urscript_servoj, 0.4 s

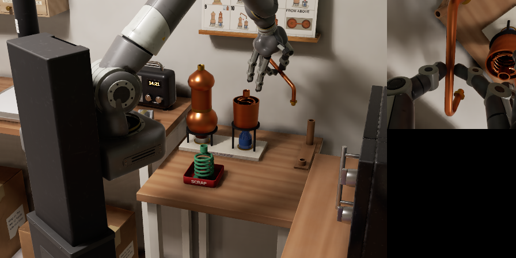R joints 14 39 27 89 -35 33 -145, 791 89 331, 47 11 -88, -84 35 -41, 8, tips 0 -18 175, 30 97 176, 0 12 178, -30 96 176. Torso joints 854. Base. Camera -614 -1060 939, 60 68 -42, 74 -67 -2
servoj([0.2372, 0.6826, 0.4774, 1.5532, -0.6149, 0.5765, -2.5225])
rq_move(242)
set_thumb([0.000, -0.018, 0.175])
set_index([0.030, 0.097, 0.176])
set_middle([0.000, 0.012, 0.178])
set_ring([-0.030, 0.096, 0.176])
set_torso([0.854])
set_base([0.000, 0.000, 0.0000])

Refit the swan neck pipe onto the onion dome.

servoj([0.3937, 0.6761, 0.7127, 1.5905, -0.5774, 0.6459, -2.8686])
rq_move(255)
set_thumb([0.000, -0.001, 0.168])
set_middle([0.000, -0.014, 0.164])
set_base([0.000, 0.000, -0.0001])
